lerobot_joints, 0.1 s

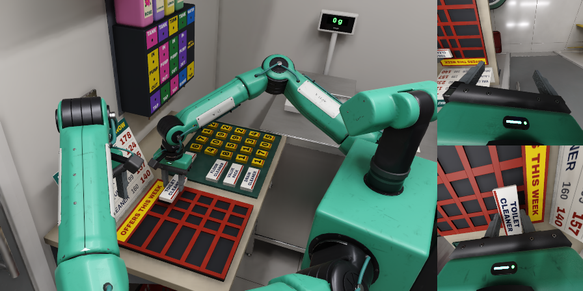R joints 113 11 -119 84 -64 70 -40, 624 -4 969, 0 -1 -100, 98 21 0, 43. L joints 128 59 -99 99 -67 110 -137, 520 361 1210, 0 0 -100, 0 100 0, 110. Torso joints 594. Camera 65 702 1730, 41 -72 -56, -85 -52 5
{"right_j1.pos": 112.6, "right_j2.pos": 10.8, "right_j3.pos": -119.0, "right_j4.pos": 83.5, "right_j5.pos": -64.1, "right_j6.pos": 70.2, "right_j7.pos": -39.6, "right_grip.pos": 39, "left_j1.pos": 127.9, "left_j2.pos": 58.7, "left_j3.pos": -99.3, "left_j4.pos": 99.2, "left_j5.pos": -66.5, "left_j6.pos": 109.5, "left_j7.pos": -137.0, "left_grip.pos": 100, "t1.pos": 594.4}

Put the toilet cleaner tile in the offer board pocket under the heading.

{"right_j1.pos": 111.5, "right_j2.pos": 4.5, "right_j3.pos": -117.5, "right_j4.pos": 79.3, "right_j5.pos": -63.1, "right_j6.pos": 70.6, "right_j7.pos": -37.1, "right_grip.pos": 30, "left_j1.pos": 127.9, "left_j2.pos": 58.6, "left_j3.pos": -99.3, "left_j4.pos": 99.2, "left_j5.pos": -66.5, "left_j6.pos": 109.5, "left_j7.pos": -137.0, "left_grip.pos": 100, "t1.pos": 594.4}
